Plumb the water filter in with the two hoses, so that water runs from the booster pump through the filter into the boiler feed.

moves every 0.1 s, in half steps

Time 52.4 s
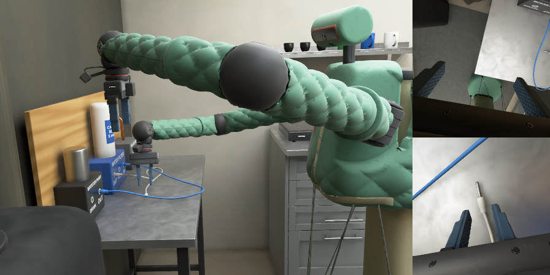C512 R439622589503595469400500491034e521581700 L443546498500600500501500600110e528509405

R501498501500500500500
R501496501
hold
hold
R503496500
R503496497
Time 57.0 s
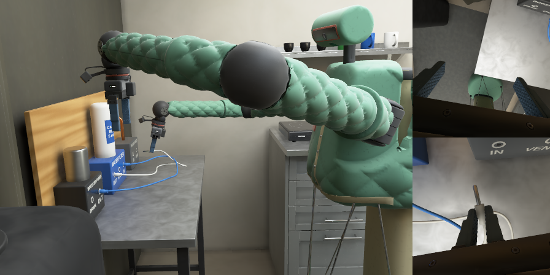C512 R430611686472596497490500599014e562566737 L443546498500600500501500600110e528509405

R457518522501520501500
R458518505501514501500
R465514501501510501500
R480506500
R496500499
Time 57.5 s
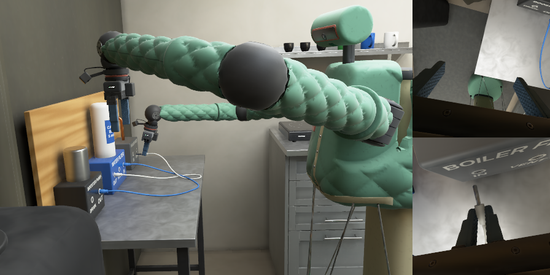C512 R420616690472596501502499600014e556569733 L442546498500600500501500600110e528509405

R503496497500500500500
hold
hold
R496496501
R490496507
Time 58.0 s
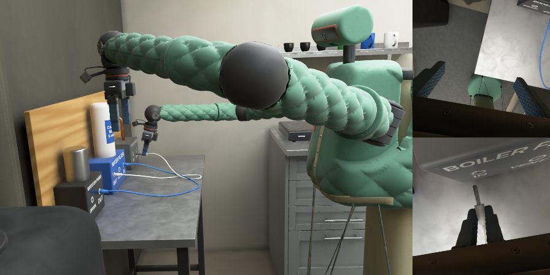C512 R420616690472596501502499600014e555569732 L443546498500600500501500600110e528509405

R489494508499500501500e479500487
R489494508
R490494507
R489496503
R486496500
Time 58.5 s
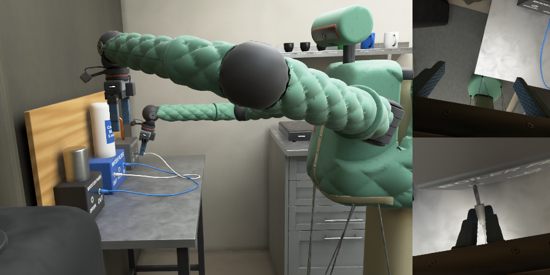C512 R416616692471596500502500600014e553569731 L443546498500600500501500600110e528509405

R486496500
R486496497
R486496497
R483496497
R482496498
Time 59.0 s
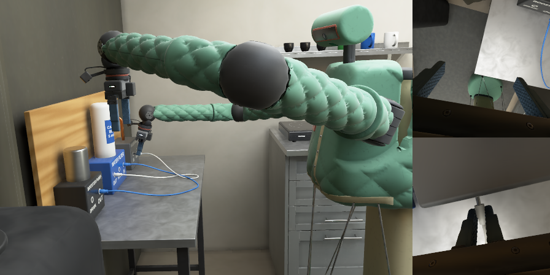C512 R412616692472596500502500600014e549569728 L443546498500600500501500600110e528509405

R482496498
R479496498
R475496497
R477496497
R484496498
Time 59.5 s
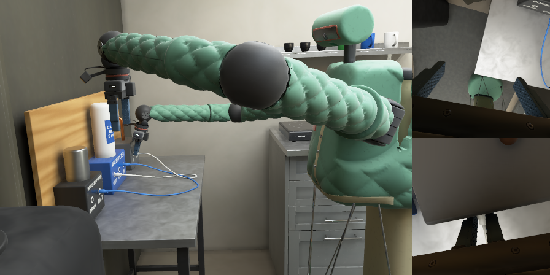C512 R409616692473596501503500600014e546570726 L443546498500600500501500600110e528509406

R487496498
R492496497
R496496499
R500496497
R503496497
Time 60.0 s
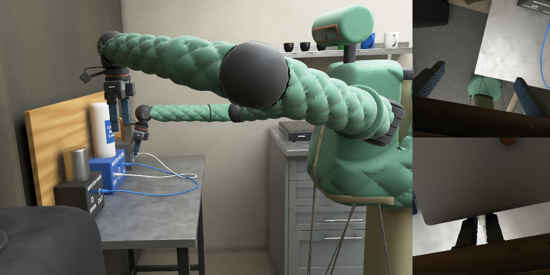C512 R409616692473596501502500600014e546570726 L443546498500600500501500600110e528509406

R504496496
R507496496
hold
hold
hold
R504494499500500500500
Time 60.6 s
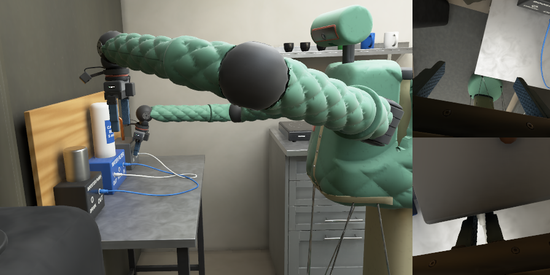C512 R409616692471596501503500600014e547570727 L443546498500600500501500600110e528509405

hold
hold
hold
R504494499500500500520
hold
hold
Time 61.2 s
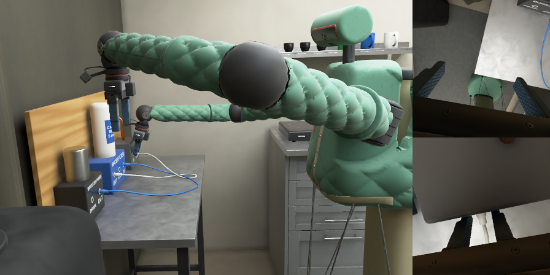C512 R409616693472596501503500600034e547570727 L443546498500600500501500600110e528509405

hold
R504492496
R510476496
R518456496499498501540
R533440490499496504540
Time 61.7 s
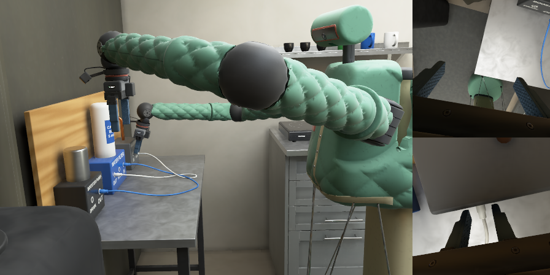C512 R411612692471596500502500600034e549569728 L443546498500600500501500600110e528509405

R550436482500494506540
R568450469500488508540
R579464458497482511540
R585472455497480511535e563488536
R587474454498480513500
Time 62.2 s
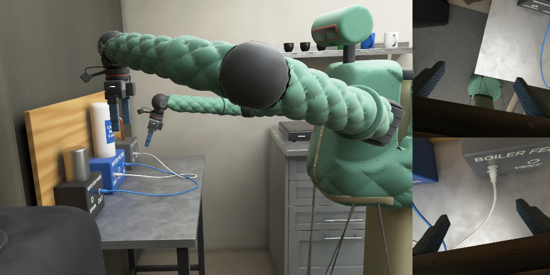C512 R428600684463593495490501600110e564564738 L443546498500600500501500600110e528509405

R588472453497480514500
R588474453496480513500
R585476455497482511500
R577476458497484511500
R558480468497486508500
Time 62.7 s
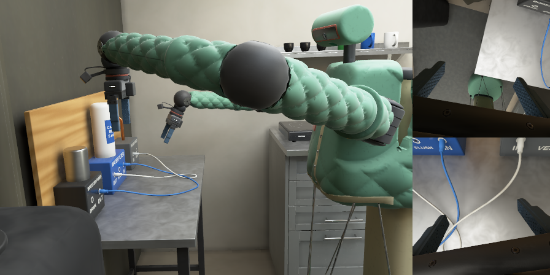C512 R450594673454588487474500596110e583560746 L443546498500600500501500600110e528509405

R538488479499490504500
R517494489
hold
hold
hold
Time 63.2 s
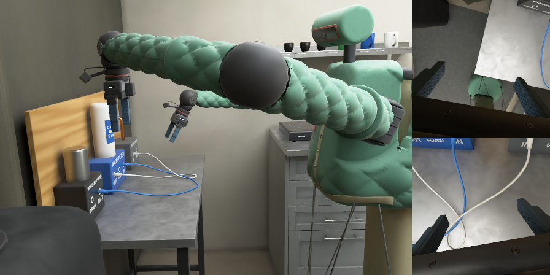C512 R455593670453587484469500595110e587559747 L443546498500600500501500600110e528509405

hold
hold
R503496494
hold
R501496496
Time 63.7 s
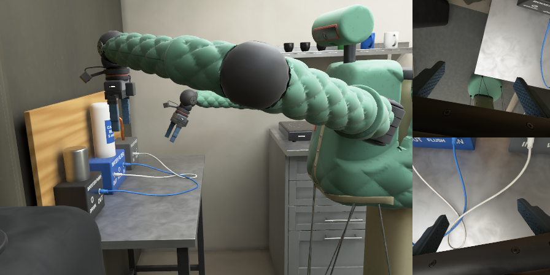C512 R455593670453587484469500595110e587559747 L443546498500600500501500600110e528509405

hold
hold
hold
hold
hold
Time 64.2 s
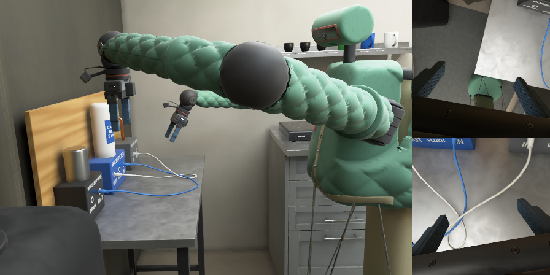C512 R455593670453587484469500595110e587559747 L443546498500600500501500600110e528509405

hold
hold
